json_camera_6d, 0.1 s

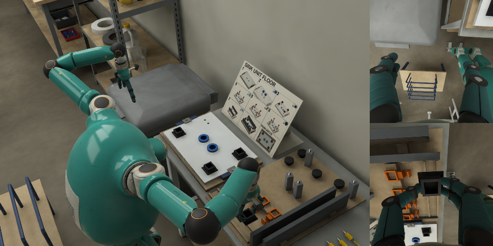R 226 326 1405, 9 77 63, -87 36 -33, 32, tips 0 -25 145, 12 24 146, -12 24 146. L -281 -152 1919, 9 77 64, 48 53 -70, 126, tips 0 75 145, 12 -74 147, -12 -74 147. Base. Camera 2158, -9 -76 -64
{"right": {"position": [0.226, 0.326, 1.405], "rotation": [0.480, 0.522, -0.705, -0.873, 0.363, -0.326], "gripper": 0.032, "thumb": [0.000, -0.025, 0.145], "index": [0.012, 0.024, 0.146], "middle": [-0.012, 0.024, 0.146]}, "left": {"position": [-0.281, -0.152, 1.919], "rotation": [0.871, -0.373, 0.321, 0.483, 0.525, -0.701], "gripper": 0.126, "thumb": [0.000, 0.075, 0.145], "index": [0.012, -0.074, 0.147], "middle": [-0.012, -0.074, 0.147]}, "base": [0.000, 0.000, 0.000]}

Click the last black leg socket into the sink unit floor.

{"right": {"position": [0.226, 0.327, 1.405], "rotation": [0.480, 0.522, -0.705, -0.873, 0.363, -0.326], "gripper": 0.017, "thumb": [0.000, -0.007, 0.138], "index": [0.012, 0.009, 0.141], "middle": [-0.012, 0.008, 0.142]}, "left": {"position": [-0.281, -0.152, 1.919], "rotation": [0.871, -0.373, 0.321, 0.483, 0.525, -0.701], "gripper": 0.126, "thumb": [0.000, 0.075, 0.145], "index": [0.012, -0.074, 0.147], "middle": [-0.012, -0.074, 0.147]}, "base": [0.001, -0.001, 0.009]}
